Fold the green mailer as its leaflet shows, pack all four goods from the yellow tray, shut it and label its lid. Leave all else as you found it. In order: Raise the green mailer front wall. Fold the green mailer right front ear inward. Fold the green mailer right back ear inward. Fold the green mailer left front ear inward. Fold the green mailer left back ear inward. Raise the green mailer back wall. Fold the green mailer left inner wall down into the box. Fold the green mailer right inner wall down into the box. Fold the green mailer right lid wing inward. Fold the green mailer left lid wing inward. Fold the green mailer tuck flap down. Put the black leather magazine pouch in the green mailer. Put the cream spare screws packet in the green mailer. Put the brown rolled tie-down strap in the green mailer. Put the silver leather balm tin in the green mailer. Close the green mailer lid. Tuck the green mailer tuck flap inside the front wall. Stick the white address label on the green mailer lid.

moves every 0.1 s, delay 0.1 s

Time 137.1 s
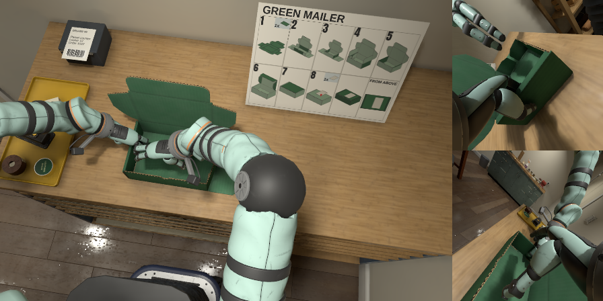C569 R463706320489599499402490518080t513481599i518597600m503598601e518611278 L439727340503599514401500516003t513466602i519451604m504450603e383630303

R500499500 L500498500
hold
Lt503471483m501513493
L500498498
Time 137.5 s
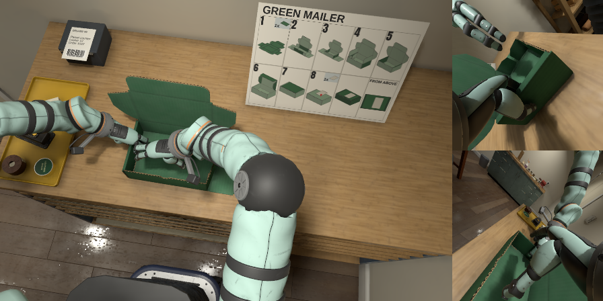C569 R463706320489599499402490519080t513481599i518597600m503598601e518611279 L439727341502599514401500516003t514466602i519451604m506450603e383630303

hold
hold
Rt500502501i500498501m500499500
Rt500504503i500495503m500496502
Rt500507504i500493504m500494504
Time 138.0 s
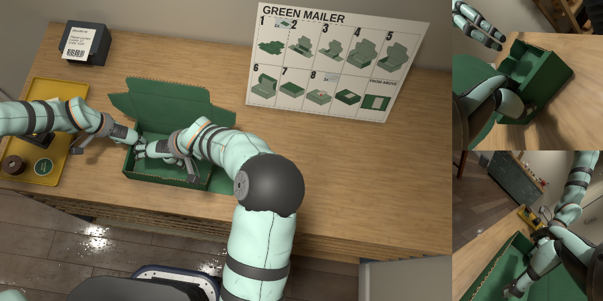C569 R463706320489599499402490519080t513483600i517595601m503597601e518611279 L439727341502599514401500516003t514466603i519451604m507450603e383630303

Rt500507503m500493504
hold
hold
hold
